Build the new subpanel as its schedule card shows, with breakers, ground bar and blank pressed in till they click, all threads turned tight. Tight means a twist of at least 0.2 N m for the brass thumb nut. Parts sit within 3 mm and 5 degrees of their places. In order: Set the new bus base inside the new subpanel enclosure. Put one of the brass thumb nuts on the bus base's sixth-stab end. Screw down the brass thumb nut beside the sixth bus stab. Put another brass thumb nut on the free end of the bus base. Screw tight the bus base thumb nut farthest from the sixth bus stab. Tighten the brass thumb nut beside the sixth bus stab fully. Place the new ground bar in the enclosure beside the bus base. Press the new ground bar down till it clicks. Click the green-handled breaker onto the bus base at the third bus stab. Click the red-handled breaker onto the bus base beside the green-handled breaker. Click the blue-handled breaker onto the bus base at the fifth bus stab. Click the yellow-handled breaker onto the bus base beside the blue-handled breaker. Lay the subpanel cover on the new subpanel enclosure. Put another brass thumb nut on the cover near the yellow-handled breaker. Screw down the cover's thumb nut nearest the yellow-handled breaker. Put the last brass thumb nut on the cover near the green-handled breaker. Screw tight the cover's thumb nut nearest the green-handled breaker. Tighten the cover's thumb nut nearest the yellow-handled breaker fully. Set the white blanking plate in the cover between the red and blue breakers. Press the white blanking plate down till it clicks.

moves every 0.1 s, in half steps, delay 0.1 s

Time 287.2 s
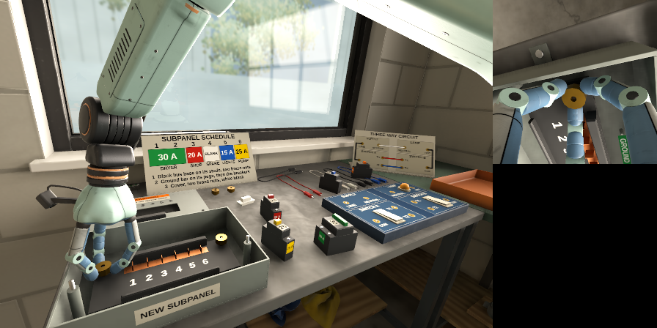C517 R441575332493598481533521592021t500481648i517506646m484510646e505457312

Rt500492499i507507500m492505501
Ri506508500m490505501
Rt500499500i505508501m490504502
Ri505508501m490504502
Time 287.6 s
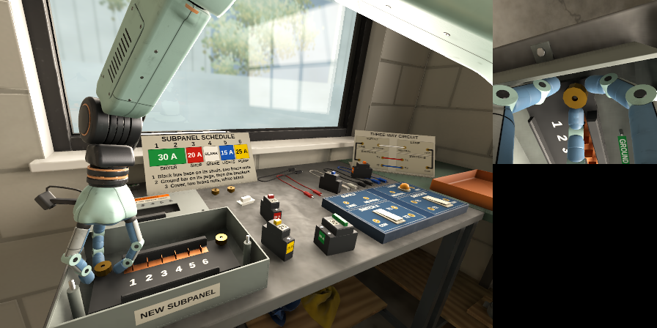C517 R442575332493598480532521592034t500473647i522509646m480513645e504457312

R497500503500496502500i505508501m491504503
R497500503500474502500
R497500505500454500500t500506500i498500501m499500502
R497502505498464500500t500512500i492494501m508496501
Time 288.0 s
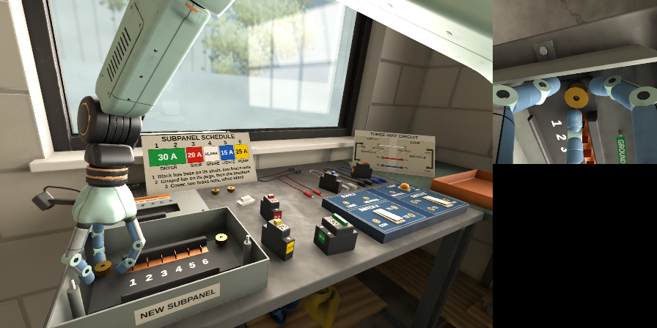C517 R442574331494598480524521595039t500473647i522515646m474514646e504457312

R498502502498486500500t500511500i491493500m510496500
Rt500506499i495496499m511496500
Rt500500499i495496499m506499500
Ri499498500m505498500
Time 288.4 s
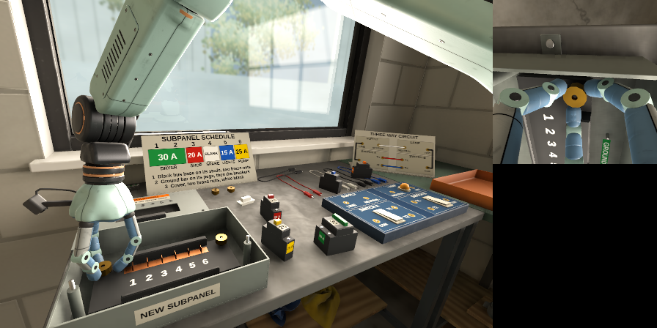C517 R442574332498598479509521597023t500482648i516511647m481509647e503459312

Rt500506498i495496498m506498498
Rt500516494i486491492m516493492
Rt500523489i476486485m524488485
Rt500524487i474484481m526487482
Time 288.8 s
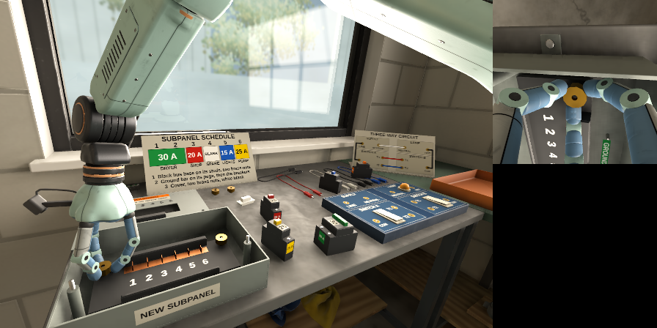C517 R442574332498598479509521597019t500483647i515510647m484508646e503459312

Ri474484482m525487483
R500504502500506500500t500522488
R500506502500512500500
R500506502500514500500
R500506502500516500500
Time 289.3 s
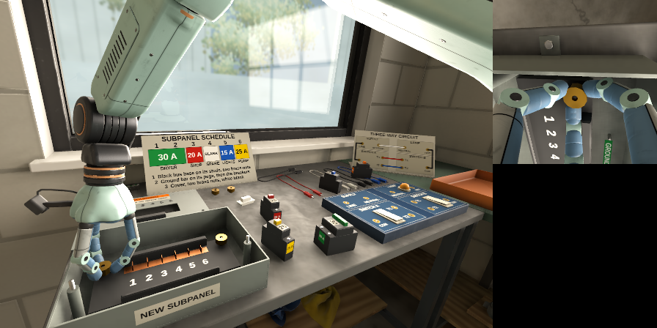C517 R442575332497598479513521597018t500483647i515509646m485507646e503458312

R498506502498516500500
R498506502498516500500
R498506502500516498500
R498506502500516498500i473487482m522486485
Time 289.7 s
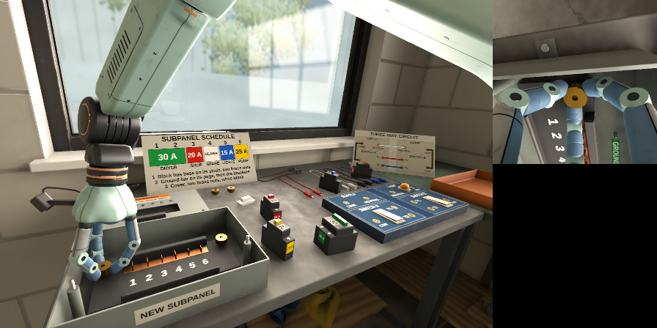C517 R442575332494598479523521595018t500483647i516508646m486508645e504458312

R498506502500516500500
R498506502500516500500
R498504502500516500500i472489482m521484485
R498504502500516500500
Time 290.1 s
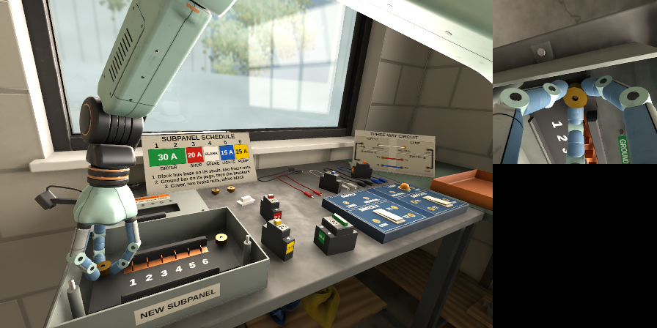C517 R442575332492598481533521592018t500483647i517507646m486509645e505457312

R500504502500516500500
R500504502500516500500t501523487i471491482m520482485
R500504502500516500500
R500504502500516500500
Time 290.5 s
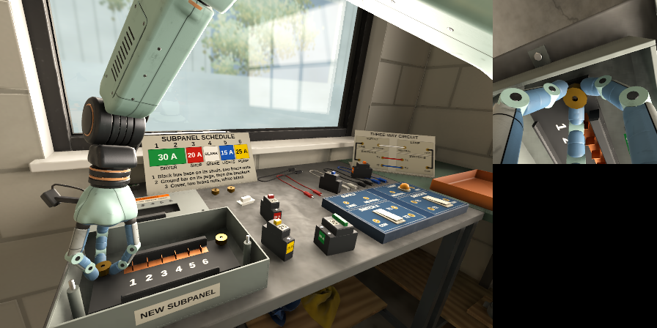C517 R442575332490598482543521588018t500483647i517506646m487510645e505456312

R500504502500516500500t501523487i470493483m519480485
R500504502498516500500
Rt501523487i469495483m518479486
R500504502500504500500
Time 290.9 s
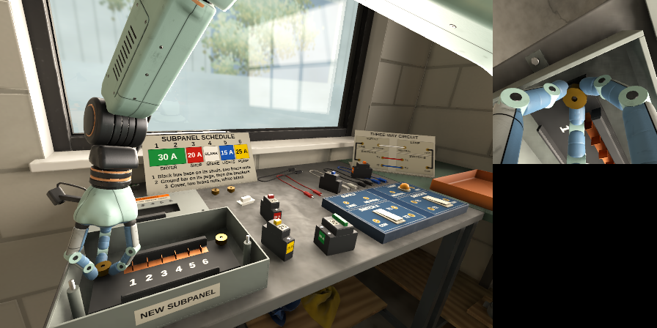C517 R442575332489598482552521583018t500483647i517505646m487511645e506455312

Rt501523487i469497483m517477486
hold
Rt501523487i469498483m517476485
R500504500
R500504500500498500500t501518491i475496487m516484489
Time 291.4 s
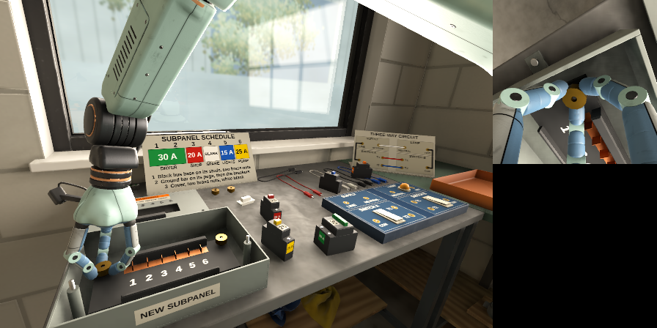C517 R442575332489598483553521582018t500483647i516505646m486510645e506455312

R500502500500482500500t500506497i492499497m505493497
R500502502500466500500t500499500i501500500m499500500
R500502502500460500500t500497500i503501500m498501500
R500500500498464500500t500500499i501500500m501501500
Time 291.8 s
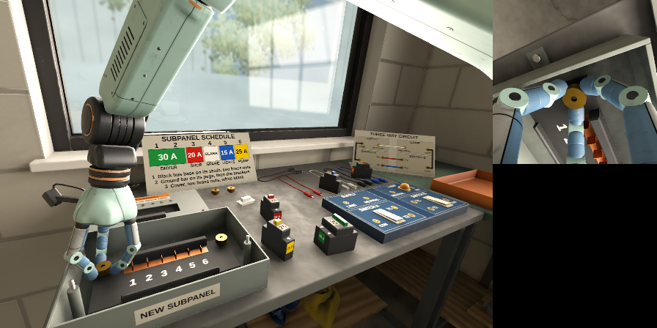C517 R442575332491598482541520589020t500481647i517505646m485510645e505456312

R500500500498478500500t500499499i502501500m499502500
Rt500492499i506505500m493505500
Rt500491500i507507501m491506501
Rt500494500i507509500m490505501
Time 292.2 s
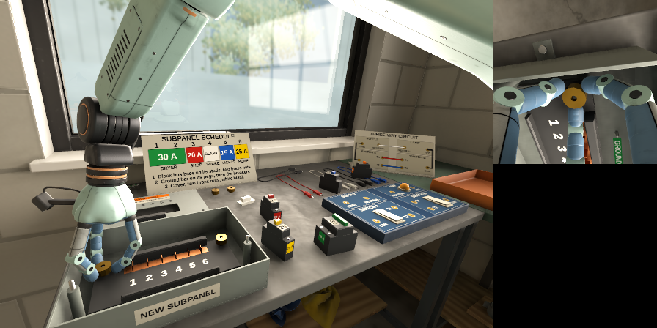C517 R442575332495598480526521594027t500478647i520507646m483511645e504458312

Rt500499500i506508501m491504502
R498498502t500501500i505508500m491503502
R497482503i505507501m491503503
R499462504
